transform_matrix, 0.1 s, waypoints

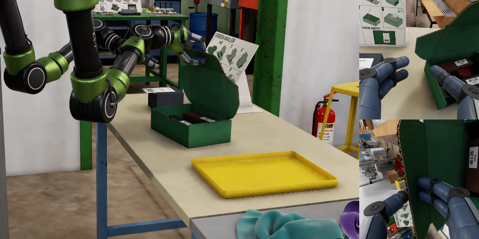R 658 -26 1067, 82 -12 -56, -56 9 -83, 0, tips 0 -11 145, 12 6 145, -12 6 145. L 627 194 1011, 79 -39 -47, -44 -90 1, 32, tips 0 25 145, 12 -23 146, -12 -24 147. Base. Camera -621 -1474 1384, 61 74 -26, 78 -63 3
right matrix: -0.146 -0.556 0.818 0.658 -0.989 0.088 -0.117 -0.026 -0.006 -0.826 -0.563 1.067; gripper: 0.000; thumb: 0.000 -0.011 0.145; index: 0.012 0.006 0.145; middle: -0.012 0.006 0.145
left matrix: 0.428 -0.438 0.791 0.627 -0.203 -0.899 -0.388 0.194 0.881 0.005 -0.473 1.011; gripper: 0.032; thumb: 0.000 0.025 0.145; index: 0.012 -0.023 0.146; middle: -0.012 -0.024 0.147
base: 0.000 0.000 0.000

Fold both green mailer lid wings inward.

right matrix: -0.145 -0.333 0.932 0.652 -0.989 0.050 -0.136 -0.024 -0.001 -0.942 -0.336 1.040; thumb: 0.000 0.009 0.135; index: 0.012 -0.006 0.140; middle: -0.012 -0.006 0.140
left matrix: 0.425 -0.433 0.795 0.628 -0.201 -0.901 -0.383 0.194 0.882 0.003 -0.470 1.010
